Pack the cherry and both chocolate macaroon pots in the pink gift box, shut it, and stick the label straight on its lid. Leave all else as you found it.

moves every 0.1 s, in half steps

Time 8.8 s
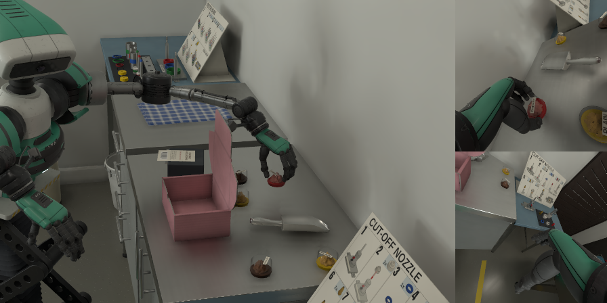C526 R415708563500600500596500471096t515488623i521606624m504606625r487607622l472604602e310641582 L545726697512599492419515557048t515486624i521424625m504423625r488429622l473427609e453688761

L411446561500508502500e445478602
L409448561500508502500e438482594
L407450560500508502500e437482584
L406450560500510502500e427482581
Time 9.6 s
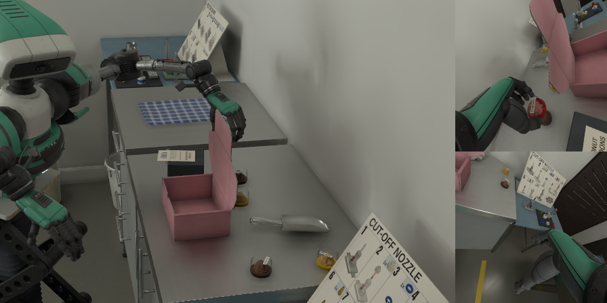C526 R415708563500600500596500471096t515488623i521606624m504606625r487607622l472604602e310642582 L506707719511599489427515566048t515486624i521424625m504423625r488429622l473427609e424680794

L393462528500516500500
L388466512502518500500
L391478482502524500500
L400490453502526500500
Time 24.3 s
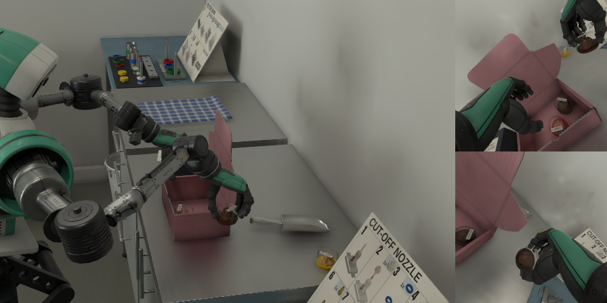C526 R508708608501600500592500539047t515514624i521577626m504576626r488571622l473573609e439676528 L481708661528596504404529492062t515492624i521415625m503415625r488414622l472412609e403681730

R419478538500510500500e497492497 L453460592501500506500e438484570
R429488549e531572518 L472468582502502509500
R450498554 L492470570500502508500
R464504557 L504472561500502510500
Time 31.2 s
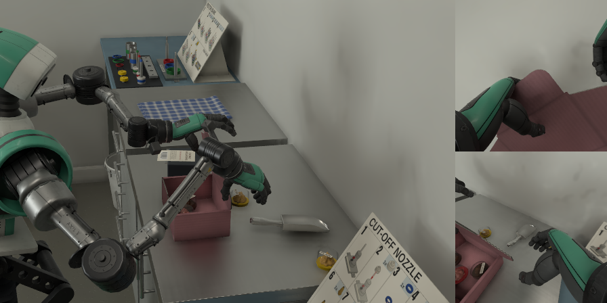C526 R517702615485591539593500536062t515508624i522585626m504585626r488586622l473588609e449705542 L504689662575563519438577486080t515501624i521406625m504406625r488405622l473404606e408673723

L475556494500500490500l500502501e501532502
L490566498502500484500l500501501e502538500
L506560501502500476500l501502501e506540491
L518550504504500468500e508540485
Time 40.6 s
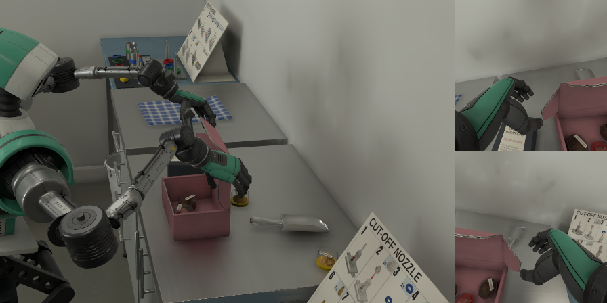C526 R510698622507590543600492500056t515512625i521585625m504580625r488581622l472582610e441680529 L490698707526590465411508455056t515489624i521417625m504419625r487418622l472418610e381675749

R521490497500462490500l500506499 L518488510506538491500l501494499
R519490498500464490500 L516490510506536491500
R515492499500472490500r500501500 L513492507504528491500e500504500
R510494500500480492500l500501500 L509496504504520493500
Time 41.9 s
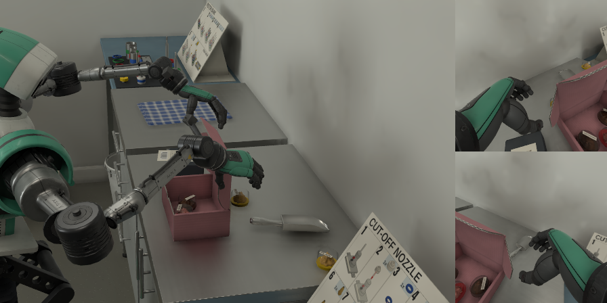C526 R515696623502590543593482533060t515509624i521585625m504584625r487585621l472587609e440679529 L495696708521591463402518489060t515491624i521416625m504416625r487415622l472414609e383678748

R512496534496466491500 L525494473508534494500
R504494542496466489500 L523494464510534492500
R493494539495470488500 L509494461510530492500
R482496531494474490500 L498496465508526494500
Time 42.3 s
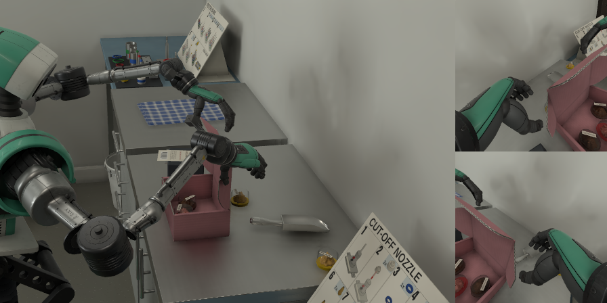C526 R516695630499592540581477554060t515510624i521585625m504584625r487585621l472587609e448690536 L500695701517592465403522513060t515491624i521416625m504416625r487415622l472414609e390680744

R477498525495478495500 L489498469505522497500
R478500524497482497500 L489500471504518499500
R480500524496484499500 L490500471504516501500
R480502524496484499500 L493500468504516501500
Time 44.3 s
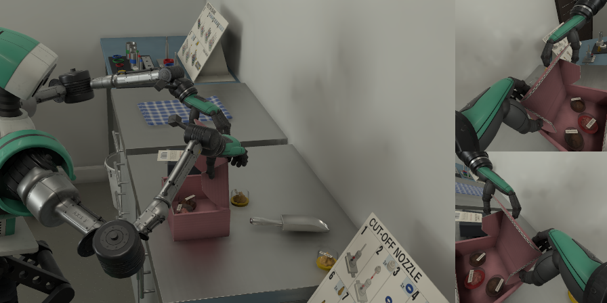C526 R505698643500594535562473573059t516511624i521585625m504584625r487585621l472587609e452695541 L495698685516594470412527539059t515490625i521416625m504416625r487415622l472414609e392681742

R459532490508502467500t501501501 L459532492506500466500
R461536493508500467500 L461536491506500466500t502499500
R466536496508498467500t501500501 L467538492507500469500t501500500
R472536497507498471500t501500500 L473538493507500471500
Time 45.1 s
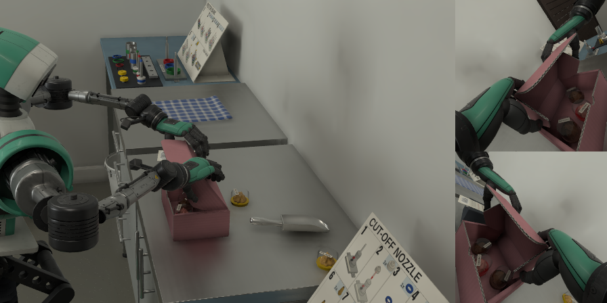C526 R493712640529586541549449571060t515510625i521585625m504584625r487585621l472587609e435670526 L484712682545586477425551542060t515490624i521415625m504416625r487415622l472414609e375691752

R486534488496500518500t501500500 L483536504496500518500t501500500i500501500
R495528488494500525500 L487528509494500525500
R500518490494500525500i500497500 L496518509494500525500
R501510494495500521500 L499510506495500521500i499503500
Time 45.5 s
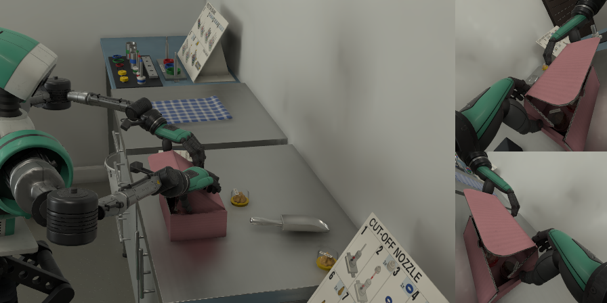C526 R490718638517591539556459572061t516510625i522586625m504584625r487585621l472587609e435667527 L481718683532591473418541540061t516491624i522414625m504416625r487415622l472414609e375691752

L499504504497500514500t499500500
R500502498t499500500i499496500
Ri499495500 L500500500i500504500
hold
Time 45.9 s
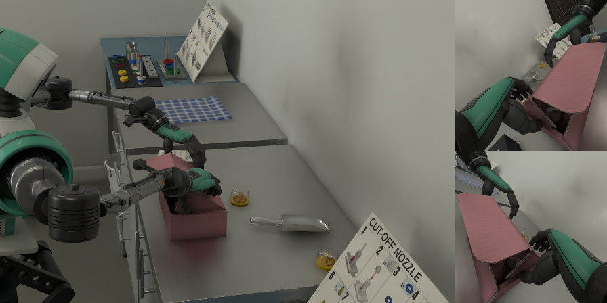C526 R490718638512592538558463573060t515510625i521586625m504584625r487585621l472587609e435666527 L480718684527592472416537540061t515491624i521414625m504416625r487415622l472414609e376691751

Li500505500
L497492503502498500500t500505500i499499501m500495500r500495500l501498500
Ri499494501 L490472508504494501500t500508500i499495501m500492500r500492500l501495499
L481444510506486501500i499494500
Ri499494500 L474412504509480504500i500495500l500497499
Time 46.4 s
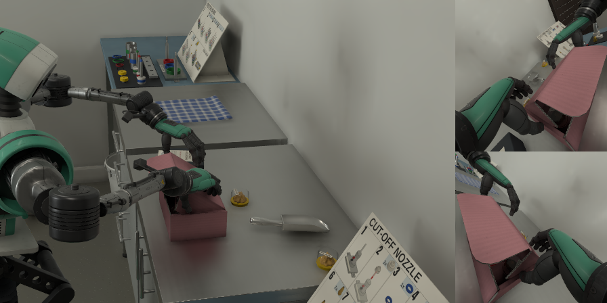C526 R490718638512592538558463573060t515510625i521585626m504584625r487585621l472587609e435666527 L478713685528593475414536537072t515497624i520410626m504409625r487408622l473409608e374688752

L472398495513474505500l499497499e506436501
L475398484515472508500i501499500e521426491
L483422461515470508500
Ri500495500 L491458426514468510500
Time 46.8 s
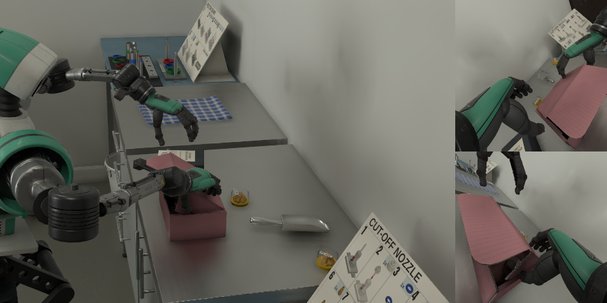C526 R490718638512592538558462573059t515510625i520584625m504584625r487585621l472587609e435666527 L473694683527596488407529522076t515499624i521408626m504408625r487407622l472407608e378675751

L497498401514466512500
L500520389514468512500
R500502498500500502500i501496500 L499530403512472509500
L497530427509480506500e559476436
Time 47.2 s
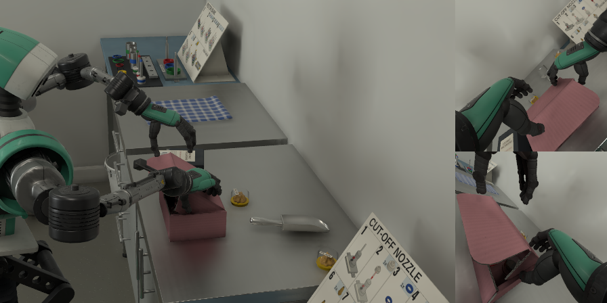C526 R490718638512592538558463573059t515510625i521584625m504584625r487585621l472587609e435666527 L473695665522598501403522505076t515499624i521408626m504408625r487407622l472407607e396667736

L496522458505488503500e535488457
L498512483501496502500e515496481
L499504496
Ri499496500
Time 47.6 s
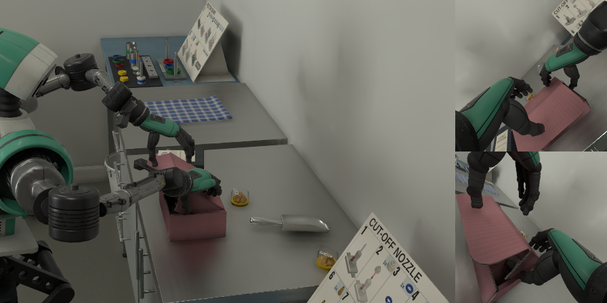C526 R490718638511592538558463573059t515510625i522584625m504584625r487585621l472587609e435666527 L473699658519598506402519498076t515499624i521408626m504408625r487407622l472407607e401666731

hold
hold
R506498499497502505500 L498504500
R512496501497502514500 L496510499
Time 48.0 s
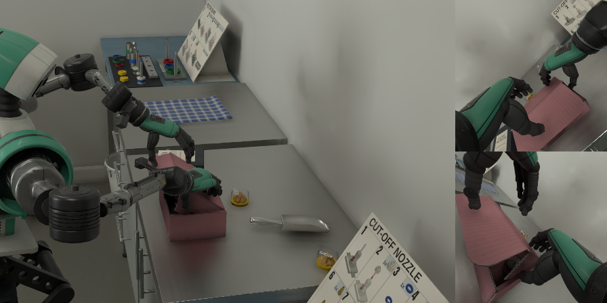C526 R491718638510593537559465572059t515510625i521583625m504584625r487585621l472587609e436666527 L472700658519598506402519498076t515499624i521408626m504408625r487407622l472407607e401666731

R520494503495502521500i500497500 L494516499
R528494503493502527500 L494516499500502500500
R532504504493502531500 L496514499
R539522507494502534500i500502500 L499512498
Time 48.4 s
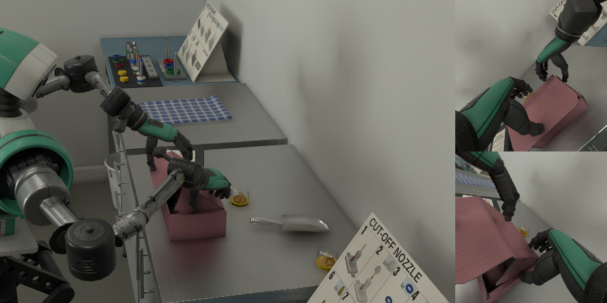C526 R496718638491594533566480573058t515510625i521581625m504584625r487585621l472587609e442688530 L471703657519598506402519499076t515498624i521408626m504408625r487407622l472407607e401667732

R535534510493500529500i500503500 L500514498
R520530509494500523500i500503500 L502520500
R507518504497500514500 L505530503500500502500
R500508500498500508500i500501500 L512536503499500504500
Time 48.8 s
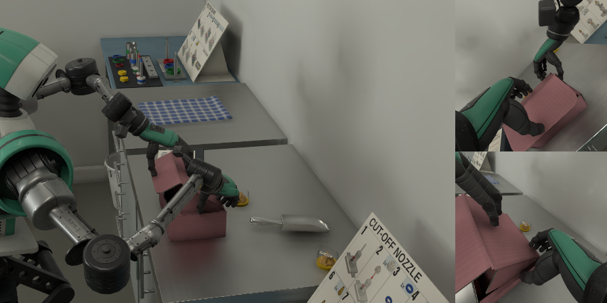C526 R499723639478592531568492573060t515509625i521584625m504585625r487585621l472587609e447703539 L472707658518598505402518499076t515498624i521408626m504408625r487407622l472407607e401669732

R498508500 L522540503499500506500
L531538507498500508500
R498508501m500498500 L537534509498500508500
L540530512i500501500e509510490
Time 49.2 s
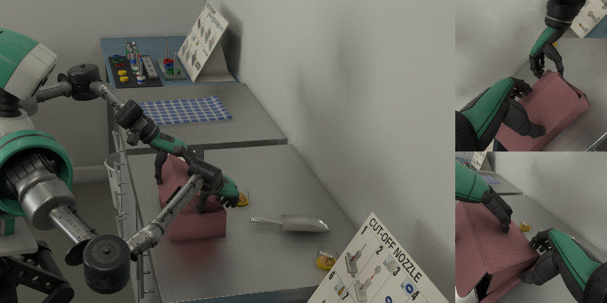C526 R499723639477592531568492573061t515510625i521584625m504586625r487585621l472587609e448703539 L478714659513599504401513499081t516503624i521406625m504408625r487407622l472407607e403673730

L533526508501500496500t500495501
R496508501 L517522506504500484500t499494501
R494508501m500497501 L501520502505500479500t499493501i500502500
R492508500 L492516500506500477500t499492501
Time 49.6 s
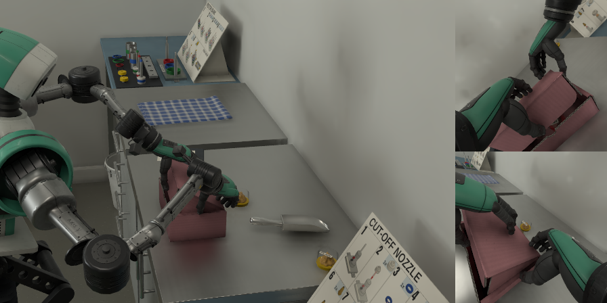C526 R499723639478592531568492573061t515510625i521585625m504586625r487585621l472587609e447703539 L481718659523597507403523500079t516502624i521407625m504408625r487407622l472407607e403675730

Rt501499500 L490512498502500482500
L496506499500500490500t499493500
Rm501495500
Rm501494500 L501502502i500502500
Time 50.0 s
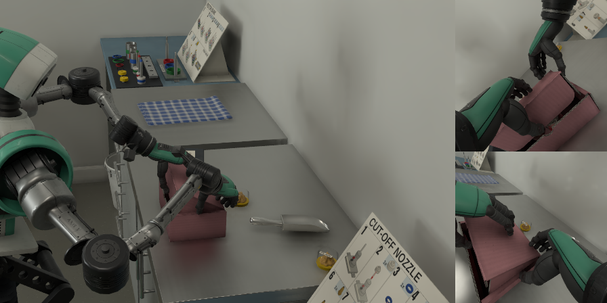C526 R499723639478592531568492573061t515509625i521585625m503587625r487585621l472587609e447702539 L480719659529595507404529500076t514498624i521407625m504408625r487407622l472407607e402677731

R496508501497498503500 Lt500495501
Li500503500
R494508501m501493500
Lt501496501i500503501
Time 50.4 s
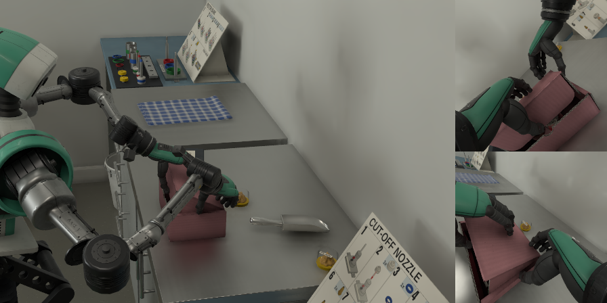C526 R499723639478592531568492573061t515509625i521585625m504586625r487585621l472587609e447702539 L480719659529595507404529500075t514498625i521407625m504408625r487407622l472407607e402677732

hold
Rm501492501 L500500500500500502500
L500498500500500508500t501496500
Rm501492500 L500496502498500516500t501499500i500501500r500501500
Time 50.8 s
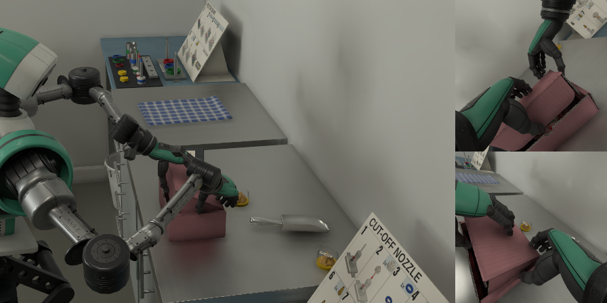C526 R499723639478592531568492573061t515509625i521585625m504585626r487585621l472587609e447702539 L480719659526596507403526500076t515498625i521407625m504408625r487407622l472407607e402676731

Rm500492500 L498494501494498523500t500496500i500503500m500502500r500506500l500504502
L494498499493498529500t500493500i500505500e506488491
L492508498495500532500t499493501
L490518498495500530500m500504501
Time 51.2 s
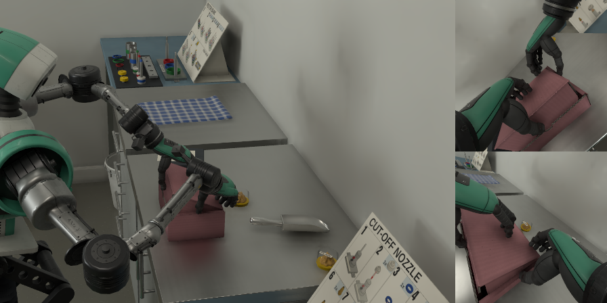C526 R499723639478592531568492573060t515509625i521585625m505584626r487585621l472587609e447702539 L478719659508600503400508499077t516498625i521406625m504406625r487413622l472410609e403674730

L492524498493500529500t500494501r500501500l500502500
L494524499494500525500t500493500i500506501m500506501l500501500
Rm499494499 L496520499497502522500t500492500m500507500
Rm499495499 L498516500498502516500t499492500i500504501
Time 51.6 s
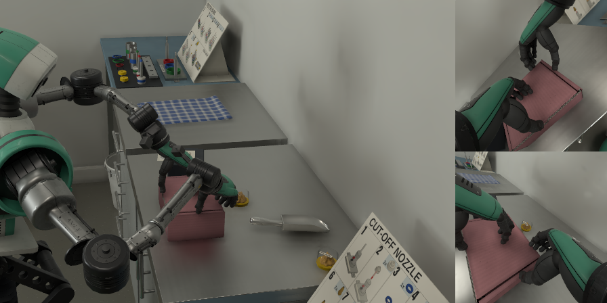C526 R498723640477592531567492573060t515509625i521585625m505583625r487585621l472587609e447702539 L477722659493600500400493499066t516491625i521412626m504408625r487413622l473412609e405676728

L500510500498500510500t499507499i500496500m500501500r500494500l500496499
L498508500498500508500i500495499
Rt499500500m499496500 Lt500508499i500494499m500497501
Li500494499l500498499
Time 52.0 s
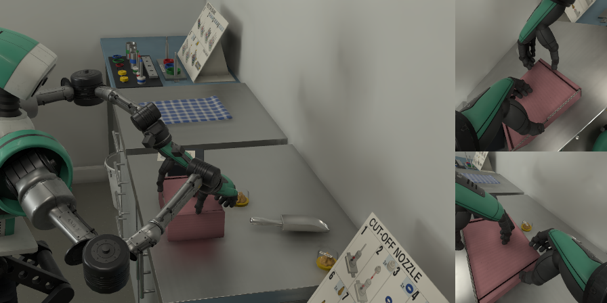C526 R498723640477592531567492574060t515509625i521585625m504584625r487585621l472587609e447703539 L476722659490599499401490499075t515498624i521407625m504409625r487408622l473408608e405677727

Li500498500m500497501
Li500501500
Rm500496500 Lt500497500i500504500m500502501r500501500l500506501
R499502498494498501500 L497498505500500498500t500491500i500509500m500508500r500507500l500512502
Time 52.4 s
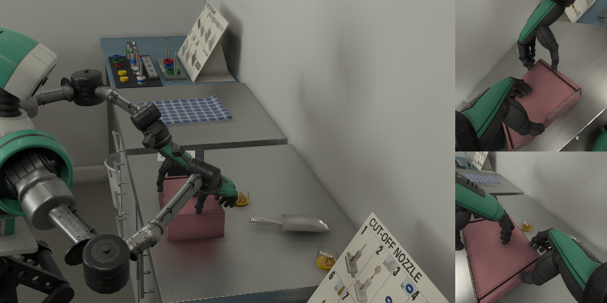C526 R498723639477592531567492574060t515509625i521585625m504584625r487585621l472587609e447703539 L476722659490600499400490499073t515497624i521409625m504409625r487408622l473410608e405677727

R499496496490496498500 L490486516501500494500t500487500i500513500m500512500r500511500l500516501
R498484493483492494500m499497501 L478474540502500484500t500487500i500513500m500512500r500511500l500514500
R495474486478488491500 L467468562502500474500t500489500i500513500m500512500r500512500l500510500e441486568
R495470478474486488500m500502500 L458470582502500467500t500490500i500512500m500511500r500512500
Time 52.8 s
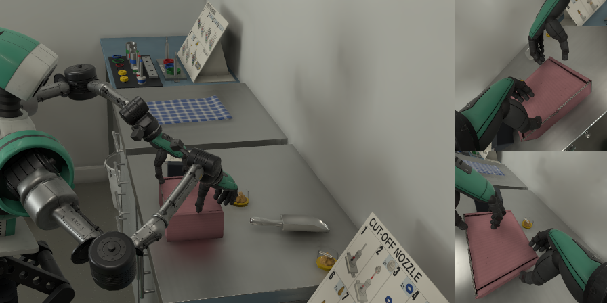C526 R498720637480596517562499578059t515509625i521585625m503581626r487585621l472587609e450702541 L472717668504600500400504499043t515483624i521425625m504425625r487422622l473427609e399675736

R493474470472484487500m500503500 L457476595502500466500t500492500i500504500m500505500r500505500
R493478459472482487500 L459484601500500465500t500498500i500504500m500504500r500506500
R495480453472482487500m500502500 L463490602498500465500t500497500e376522571
R496484458478486489500 L467494603498500465500t500499500m500501500e366524561
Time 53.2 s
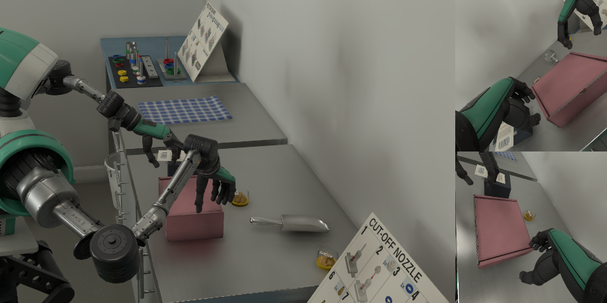C526 R497715628488599497553509585060t515509625i521585625m504584626r487585621l472587609e452698542 L465714688528596500404528499032t515477624i521430625m504430625r487430622l473428609e376678752

R497488468483492492500 L467498605498500465500t500499500m500501500e359526547
R498494483491496496500 L467502605499498463500t500497500i500501500e354530533
R499498494 L465504605499498463500t500491498i500505499m500503499e354526517
L461504602501498463500t500498500i500501500m501500500
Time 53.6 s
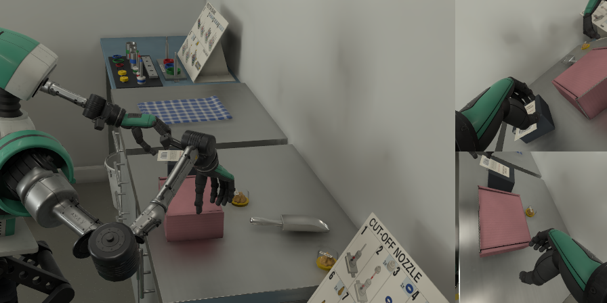C526 R497714625491599491551512585060t515509625i521585625m504584625r487585621l472587609e451696541 L459714709552585500415552498025t515472624i521433625m504432625r487430622l473428609e347683759

L456508597502498466500t500502500i500499500m500500501
L460508575505496472500m500499501
L469508554503496480500
L483504527
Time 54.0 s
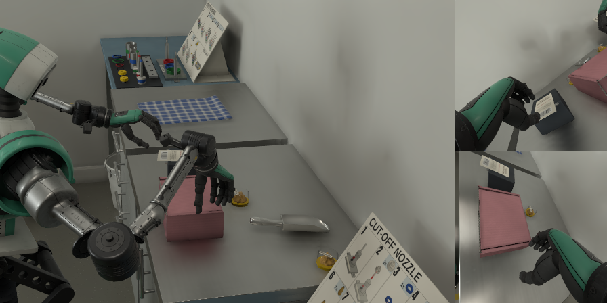C526 R497714624491599491551512585060t515509625i521585625m504584625r487585621l472587609e451696541 L451715723567575503426567498030t515476624i521431625m504431626r487430622l473428609e326685756

L495502511501500496500
hold
hold
hold
L504514499
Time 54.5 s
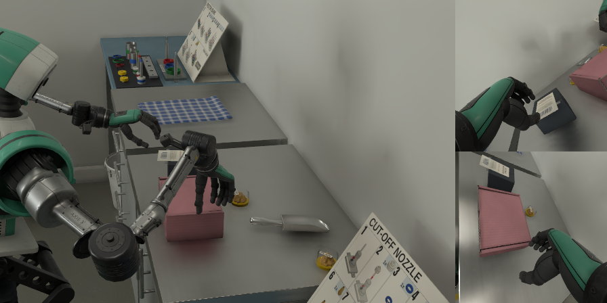C526 R497714624491599491551512585060t515509625i521585625m504584625r487585621l472587609e451696541 L451715724567574504426567498030t515476624i521431625m504431626r487430622l473428609e324685756

L511528498
L518540500
L522542501
L527540500
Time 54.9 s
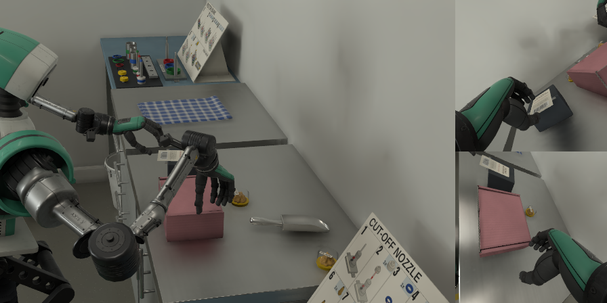C526 R497714625491599491551512585060t515509625i521585625m504584625r487585621l472587609e451696541 L455722724567574504426567498030t515476624i521431625m504431626r487430622l473428609e328688757

L531532499
L535520500
L534508502
L522502501
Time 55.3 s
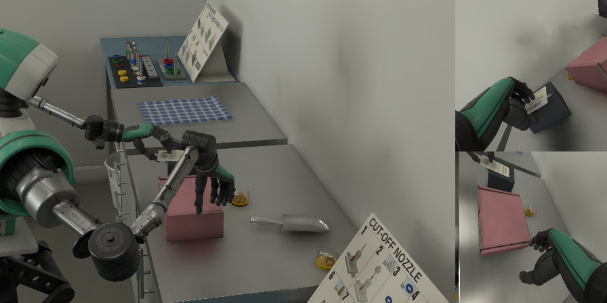C526 R497714625491599491551512585060t515509625i521585625m504584625r487585621l472587609e451696541 L461727724567574503426567498030t515476624i521431625m504431626r487430622l473428609e335691758

hold
hold
hold
hold
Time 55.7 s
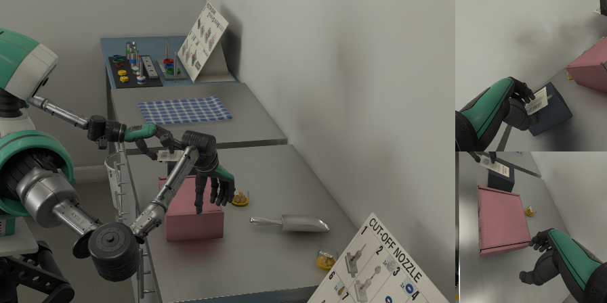C526 R497714625491599491551512585060t515509625i521585625m504584625r487585621l472587609e451696541 L462726724567574504426567498030t515476624i521431625m504431626r487430622l473428609e337692758

L498496500t500498500i500502500m500503499r500504500l500503500
L494494501t500496500i500504500m500506499r500506500l500505500
L492492500m500505500r500506500l500505500
L492494500t500496500i500504500m500504500r500506500l500505500
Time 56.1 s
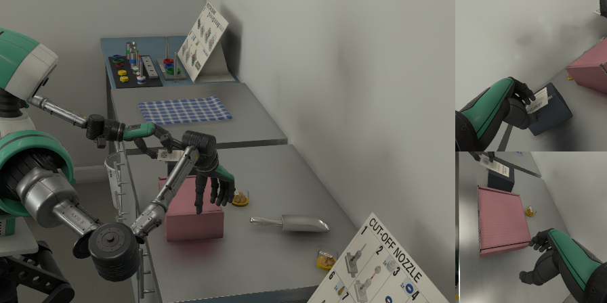C526 R497714625491599491551512585060t515509625i521585625m504584625r487585621l472587609e451696541 L461725724567574504426567498022t515472624i521434625m504436625r487436622l473433609e335691758

L494492499501500496500t500497500i500504500m500504500r500506500l500505500e494492501
L496490499500500492500t500497500i500504500m500505500r500506500l500505500
L498490500500500490500t500497500i500504500r500506500l500505500
L498492500500500492500t500496500i500504500m500504500r500506500l500505500
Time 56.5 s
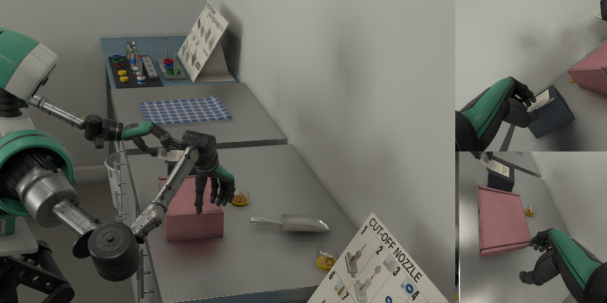C526 R497714624491599491551512585060t515509625i521585625m504584625r487585621l472587609e451696541 L461724724571570504430571499014t515469624i521439625m504441625r487443622l473439609e334691757

Lt500496500i500504500m500505500r500506499l500505500
Lt500496500i500504500m500505500r500505499l500505500
Lt500496500i500504500m500505500l500505500
Lt499496500i500504500m500505500l500505500
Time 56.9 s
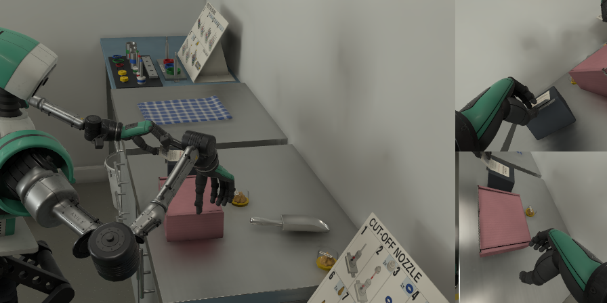C526 R497714625491599491551512585060t515509625i521585625m504584625r487585621l472587609e451696541 L461723724572570504430572499004t516464624i521444625m504447625r487449621l473445609e334691757

Lt499496500i500505500l500503500
Lt500496500i500505500
Lt500495500i500504500m500501500
Lt500494500
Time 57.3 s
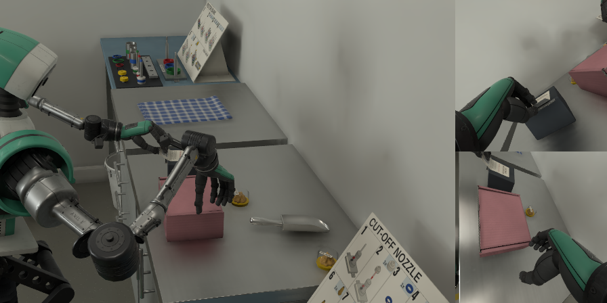C526 R497714625491599491551512585060t515509625i521585625m504584625r487585621l472587609e451696541 L461723724572570504430572499000t515462625i521448626m504448626r487449621l473447609e334691757

Lt500496499i500502499m500502499r500504500l500504500
Lt501491497i499505498m500504498r500501500
Lt502486494i499508497m501506497r501502499
Lt502485494r501503499
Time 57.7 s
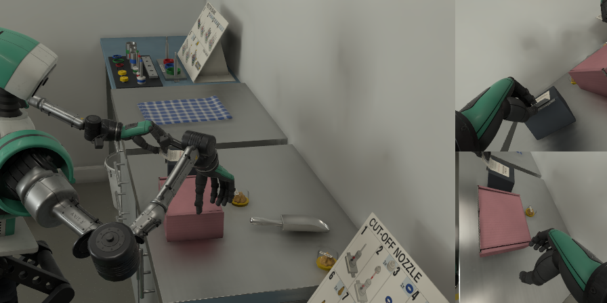C526 R497714624491599491551512585060t515509625i521585625m504584625r487585621l472587609e451696541 L461723724572570504430572499000t515461625i521449625m504449626r487450621l473451609e334691757

Lt502484494i499508497m501506497r501502499
hold
L500498500r500502499
L504492501i500507497m500505498r500501499
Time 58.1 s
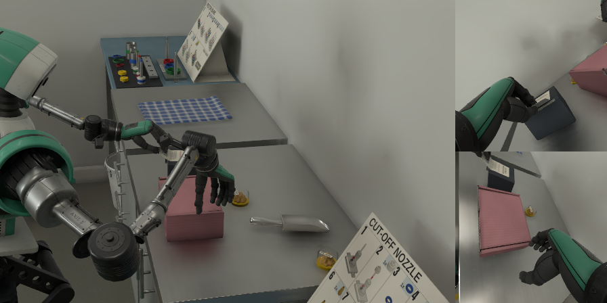C526 R497714624491599491551512585060t515509625i521585625m504584625r487585621l472587609e451696541 L461723724572570504430572499000t515460624i520449625m505449625r488450621l473451609e334691757

L508482500t501485495
L512468501
L516456500
L520446501
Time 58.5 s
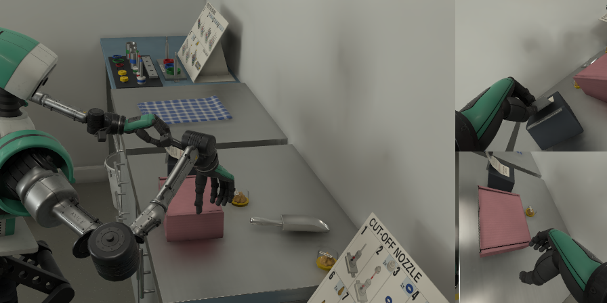C526 R497714625491599491551512585060t515509625i521585625m504584625r487585621l472587609e451696541 L464716724572570504430572499000t515459624i521449625m504449626r488451621l473451609e336689758

L518442500
L509430498500500498500
L501424486
L508440450500496498500e538482503
